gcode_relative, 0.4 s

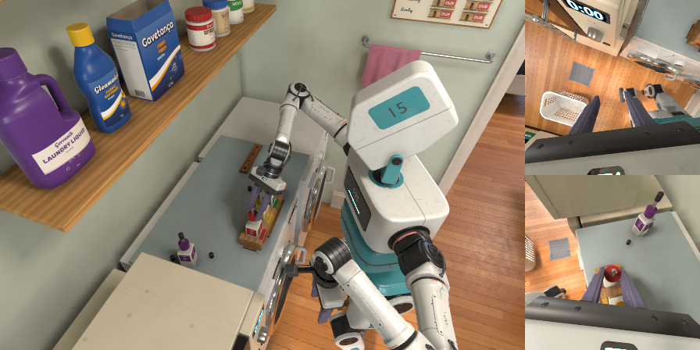R 460 -118 166, 41 32 -86, 62 -79 0, 36. L 327 278 239, 0 0 -100, 0 -100 0, 60. Base. Camera 517 631 1121, -9 -70 -71, -99 14 -1

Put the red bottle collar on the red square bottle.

T1 G91 G1 X0.1 Y0.0 Z-6.4 A0.0 B0.0 C0.0 S0.0
